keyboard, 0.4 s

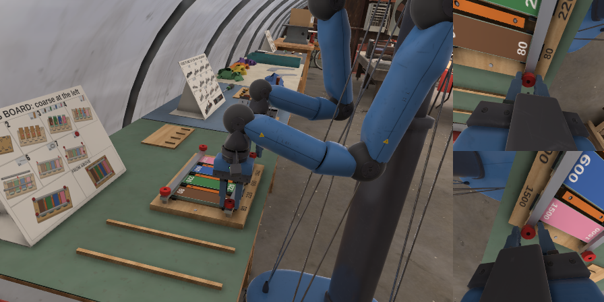R 133 466 1122, 0 100 0, -91 0 -41, 38. L 51 467 790, 0 100 0, 98 0 -19, 28. Base. Camera 530, 3 38 92, 100 -9 0

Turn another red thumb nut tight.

R> q47 L> e47 x8
